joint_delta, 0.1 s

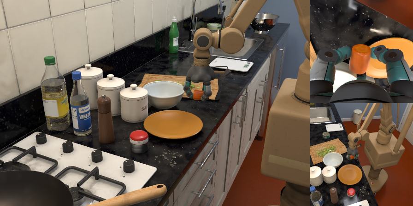R joints -20 27 151 1 90 -62, 434 147 102, 0 1 -100, 14 99 1, 40, tips 0 -30 120, 25 14 119, -28 16 119. Torso joints 171. Camera 28 1304 635, 42 -80 -43, -89 -46 -1

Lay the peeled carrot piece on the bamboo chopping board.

R574499500495501426485t500508497i493496496m509496495
